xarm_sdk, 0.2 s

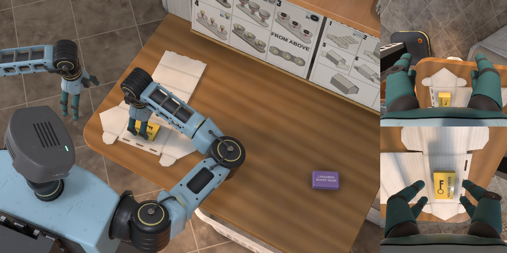R 424 -35 62, 1 0 -100, -100 2 -1, 68, tips 19 -42 131, 19 42 131, -19 42 132, -19 -42 131. L 425 184 76, -1 2 -100, 100 -3 -1, 112, tips 19 66 131, 19 -66 131, -19 -66 131, -19 66 131. Camera -253 -534 1582, 41 22 -88, 38 -92 -5
right.set_servo_cartesian([423.7, -34.6, 62.0, -179.5, 0.3, -91.3])
right.set_gripper_position(517)
right.move_thumb(18.6, -42.2, 131.0)
right.move_index(18.6, 41.9, 131.3)
right.move_middle(-18.6, 41.6, 131.5)
right.move_ring(-18.6, -41.7, 131.4)
left.set_servo_cartesian([424.7, 184.2, 76.0, -179.2, -1.1, 88.5])
left.set_gripper_position(850)
left.move_thumb(18.6, 66.1, 131.0)
left.move_index(18.6, -66.1, 131.0)
left.move_middle(-18.6, -66.1, 131.0)
left.move_ring(-18.6, 66.1, 131.0)

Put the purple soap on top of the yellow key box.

right.set_servo_cartesian([427.0, -78.9, 83.2, -179.6, 0.2, -89.6])
right.set_gripper_position(522)
right.move_thumb(18.6, -42.5, 131.0)
right.move_index(18.6, 42.0, 131.3)
right.move_middle(-18.6, 42.6, 131.4)
right.move_ring(-18.6, -42.7, 131.3)
left.set_servo_cartesian([424.6, 184.1, 76.1, -179.2, -1.2, 88.4])
